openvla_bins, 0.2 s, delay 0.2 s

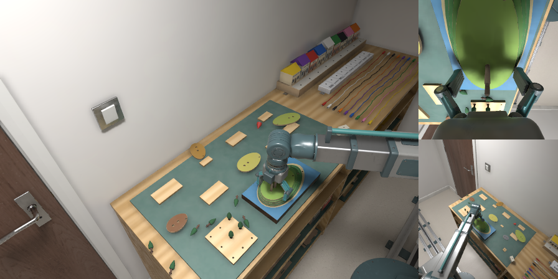R 226 182 979, 7 73 68, 73 43 -53, 96. Base. Camera 1696, -7 -73 -68

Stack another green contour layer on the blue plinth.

136 96 134 127 136 133 255 128 128 128
